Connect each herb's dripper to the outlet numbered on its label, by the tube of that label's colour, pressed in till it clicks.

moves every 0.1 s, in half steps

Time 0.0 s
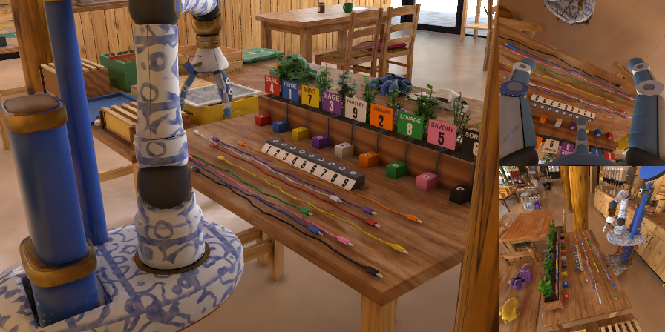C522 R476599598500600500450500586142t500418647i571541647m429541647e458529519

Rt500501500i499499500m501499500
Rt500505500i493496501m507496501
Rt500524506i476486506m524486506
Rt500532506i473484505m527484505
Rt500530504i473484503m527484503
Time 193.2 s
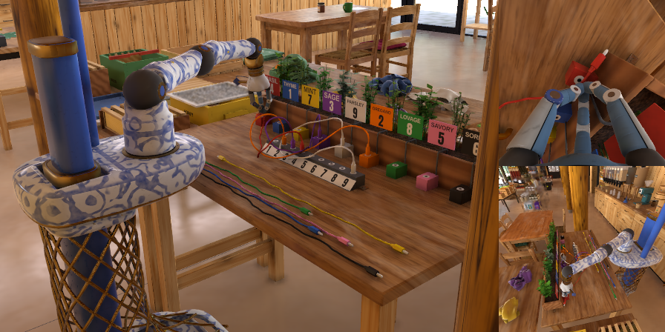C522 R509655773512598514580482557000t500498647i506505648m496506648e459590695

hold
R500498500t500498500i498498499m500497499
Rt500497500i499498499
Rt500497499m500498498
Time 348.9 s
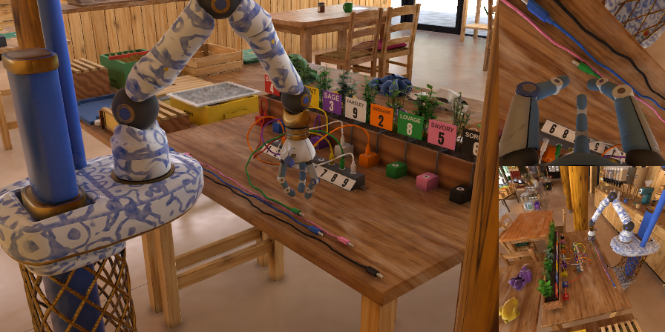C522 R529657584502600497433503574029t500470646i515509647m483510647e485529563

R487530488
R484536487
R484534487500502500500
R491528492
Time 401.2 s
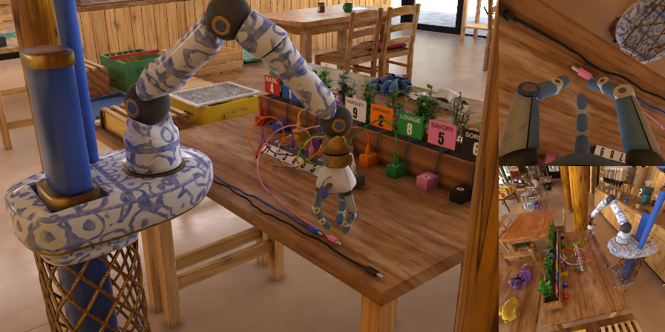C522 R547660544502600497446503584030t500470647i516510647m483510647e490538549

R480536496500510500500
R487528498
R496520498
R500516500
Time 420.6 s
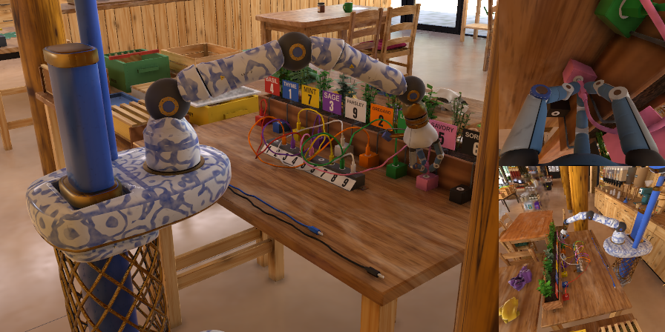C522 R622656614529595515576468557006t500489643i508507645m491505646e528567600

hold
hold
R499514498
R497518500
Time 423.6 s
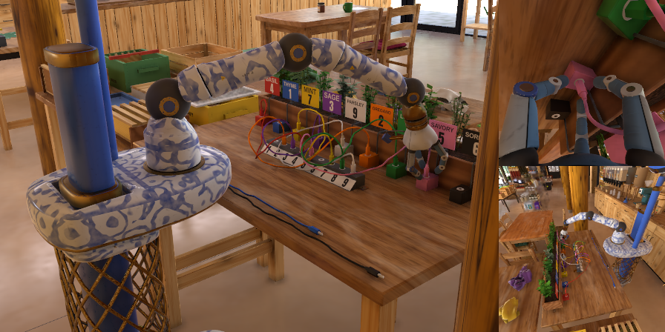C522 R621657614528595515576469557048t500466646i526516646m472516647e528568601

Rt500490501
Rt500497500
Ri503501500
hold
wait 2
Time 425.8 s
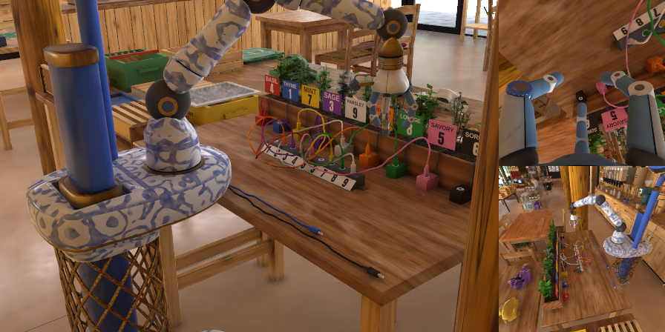C522 R586614586504600502537497593064t500460646i535520646m465520647e506531593

R455512451497454503500
R455512451497454503500
R457512453497452503500
R457514453497452503500
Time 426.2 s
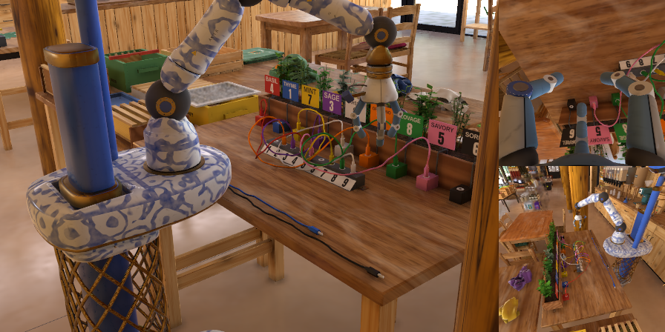C522 R576617576502600501503499600064t500460646i535520646m465520647e500526587

R457514453496454501500
R455512454496454501500
R458510457496456501500
R464510462496460501500
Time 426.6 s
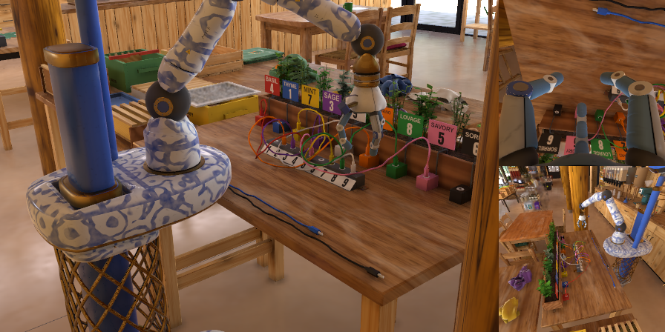C522 R567620566502600499471502596064t500460646i535520646m465520647e495522582

R470510468498468501500
R478506477498476501500
R484504485498484501500
hold
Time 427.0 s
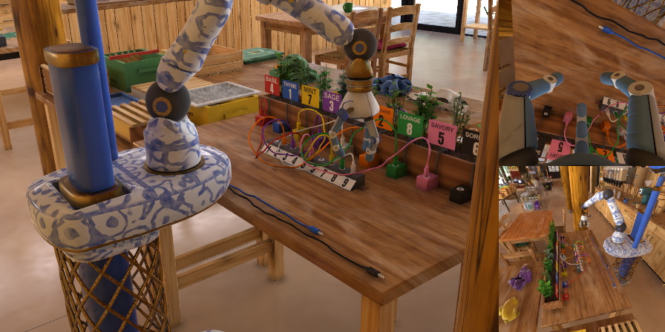C522 R563621562501600498456502590064t500460646i535520646m465520647e492520580

R499500498
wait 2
B497502500
B490508500
B482516500
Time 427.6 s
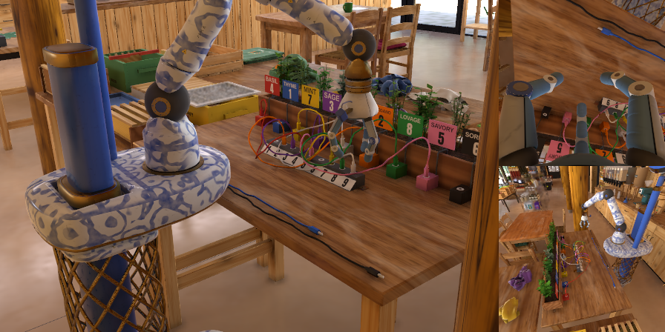C522 R561621562501600498456502590064t500460646i535520646m465520647e490520580

B476521500
B475521500
B480516500
B489509500
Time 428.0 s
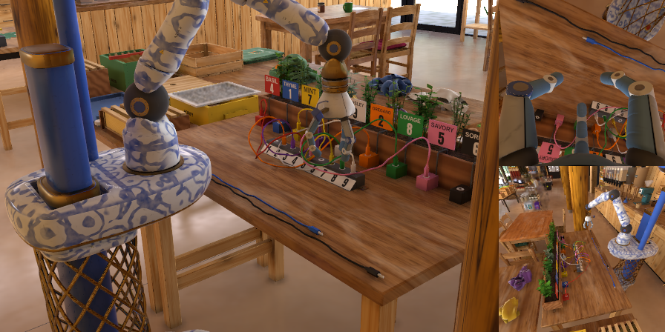C522 R548621563501600498456503590064t500460646i535520646m465520647e477520581

hold
hold
hold
hold
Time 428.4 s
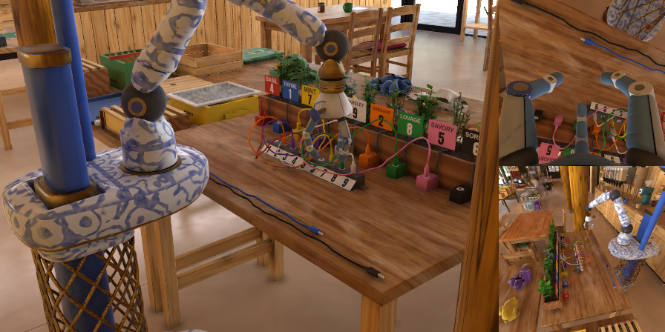C522 R547621563501600498456502590064t500460646i535520646m465520647e476520581

hold
hold
R495518497500498500500
R491540492500496500500
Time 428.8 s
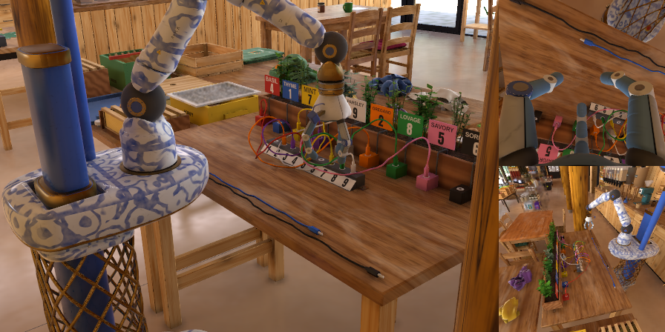C522 R546624563501600498455502589064t500460646i535520646m465520647e477521581

R486560491500492500500
R484572488500490500500
R480584486499490498500
R480590486499488498500
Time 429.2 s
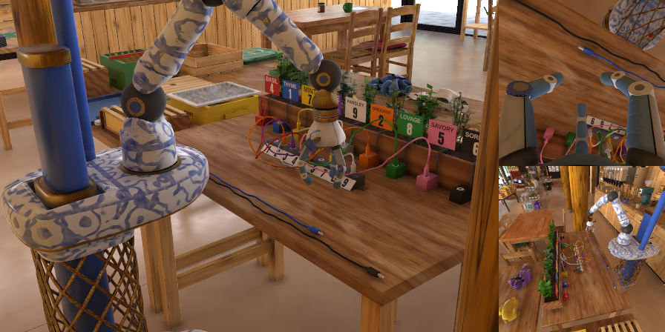C522 R543637560501600498450503586064t500460646i535520646m465520647e481524578

R480584486499490498500
R484572488499492498500
R486558491499492498500
R491544492500494500500
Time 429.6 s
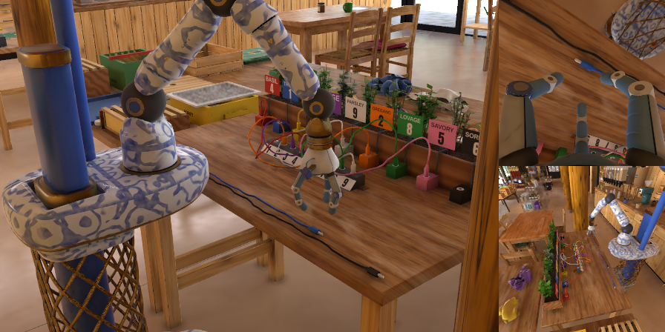C522 R540654558502600497443503582064t500460646i535520646m465520647e487529575

R493524495
hold
hold
hold
Rt500509500i491495500m509495500
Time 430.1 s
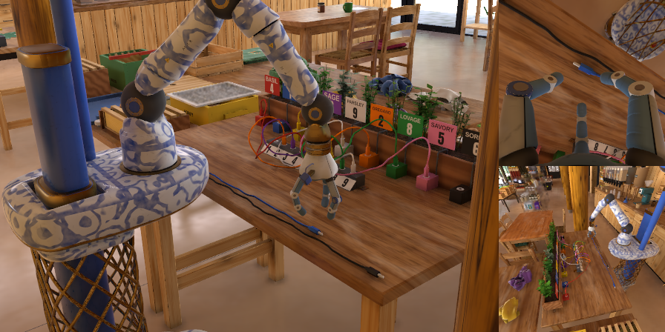C522 R539656557502600498443503582064t500460646i535520646m465520647e489531574

Rt500510501i488493502m513493501
Ri488493501m513493500
Ri488493499m512493499
Rt500501500i491495499
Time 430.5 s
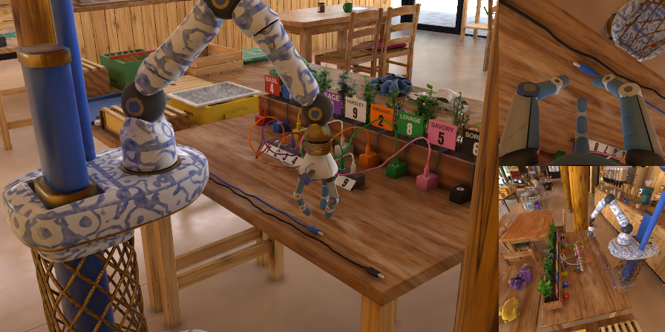C522 R539656557502600498443503582038t500470647i522513648m478512647e489531574

hold
hold
hold
hold
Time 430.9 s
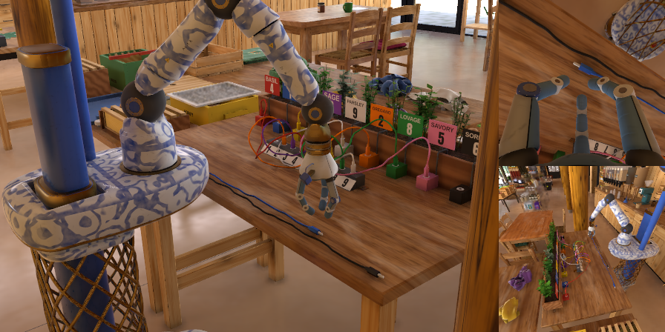C522 R539656557502600498443503582030t500470647i517510647m483510646e489531574

R493516498500498500500
R486532493500496500500
R482538492500494500500
R483534493
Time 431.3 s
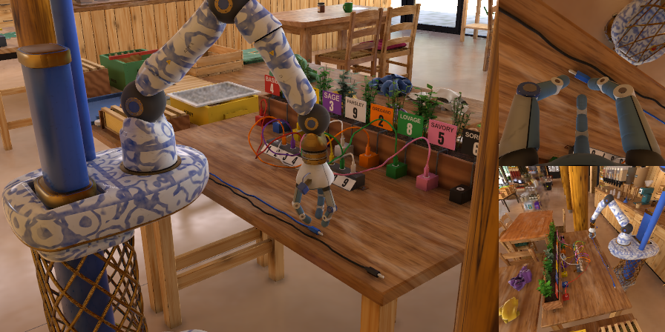C522 R536663556502600498440503580030t500470647i517510647m483510646e490533572

R489528496
R496522498
R499516498
R500512500
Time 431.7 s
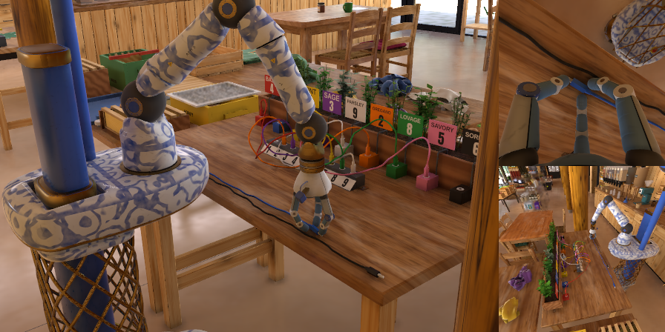C522 R535667556502600498440503580030t500469647i517510647m483510646e493535571

R500510500t500500499
R500510500t500501499
hold
R498506501
Rt500501501
Ri501499500
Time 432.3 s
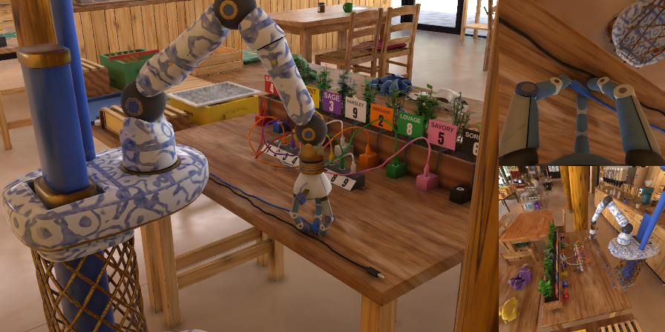C522 R536668556503600497440504580030t500470646i516510647m483510646e493536571

Rt500501502i497497500m503498500
Rt500501502i498497500
hold
Rt500500501i497498500m503498500
Rt500499500i496499500m503499500
Rt500498499
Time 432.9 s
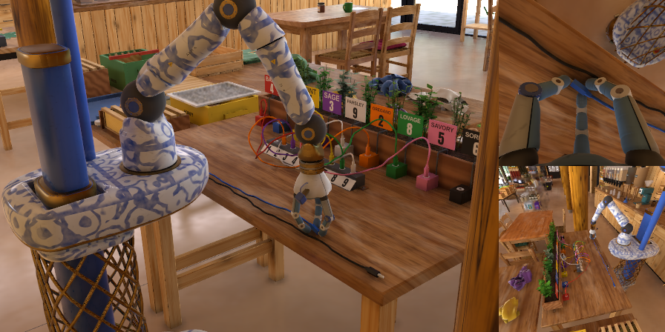C522 R536668555503600497440504580024t500471647i514507647m487507647e493536571

Rt500497498i494500499
Ri493500498m503499500
Rm504499500
Rt500500501i496501499
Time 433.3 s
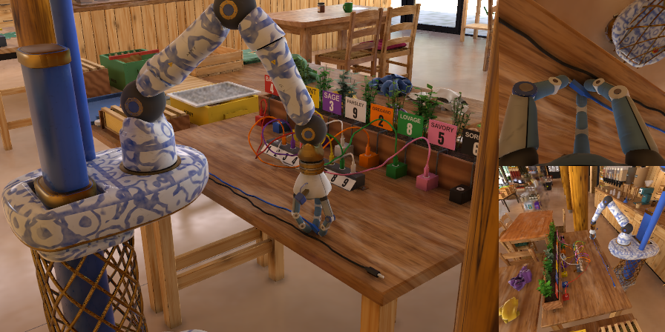C522 R535668556502600497440504580023t500468645i512506647m488507647e493536571

Rt500502502
Rm502500500
hold
R498506501497500500500
R497506503488500492500t500501500
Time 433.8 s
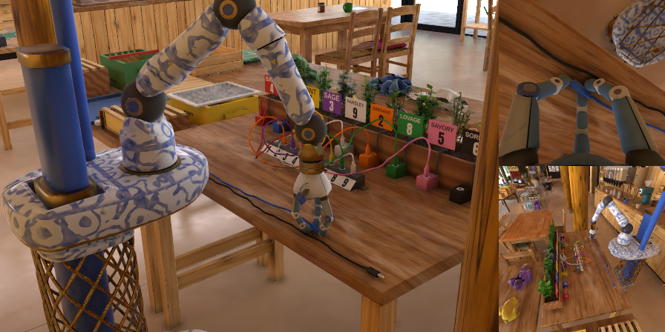C522 R536668556503600496440505580023t500470647i512507647m488507647e493536571

R495504504478500484500
R494504505472500480500t500501499m501499500
R494504505468500478500t500500499i496500499
R495502504468500478500t500499500
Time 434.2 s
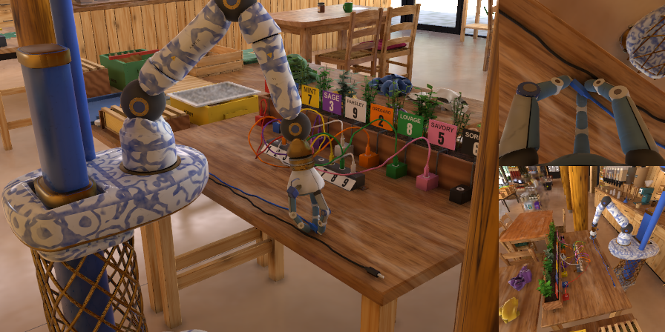C522 R535667556517596479442527577021t500471646i511507647m488506647e494534588

R495502504468500478500m502501500
R497502503469500477500
R498500504468500478500
R498500504468500478500m502502500
